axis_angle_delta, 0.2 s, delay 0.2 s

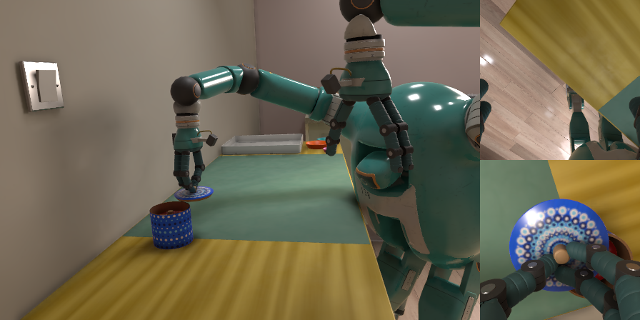R 602 -194 1014, 5 5 -100, 82 57 7, 1, tips 0 -10 145, 12 14 148, -12 2 144. L 452 229 1136, 0 0 -100, 0 -100 0, 126, tips 0 75 145, 12 -74 147, -12 -74 147. Base. Camera 895 648 1268, -45 -87 -22, -88 47 -6

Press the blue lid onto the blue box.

right position: 4.3 -1.7 0.1; rotation: -0.09 -1.00 0.00 0.7; gripper: 0.0; thumb: 0.0 0.8 -0.3; index: 0.0 -1.1 -0.4; middle: 0.0 0.0 0.0
left position: 0.0 0.0 0.0; rotation: -0.40 0.91 -0.11 0.1
base: 0.0 0.0 0.0
